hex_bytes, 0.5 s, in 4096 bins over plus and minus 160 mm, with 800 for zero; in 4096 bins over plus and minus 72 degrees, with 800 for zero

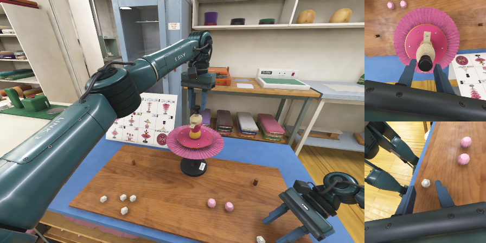R 258 466 206, -73 67 -17, -22 1 98, 42. L 55 211 500, 1 100 -1, -86 2 51, 38. Base. Camera 527, 0 49 87, 100 0 0

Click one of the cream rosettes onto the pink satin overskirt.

8008008008008008009F083E8018058007F863AA74800800800
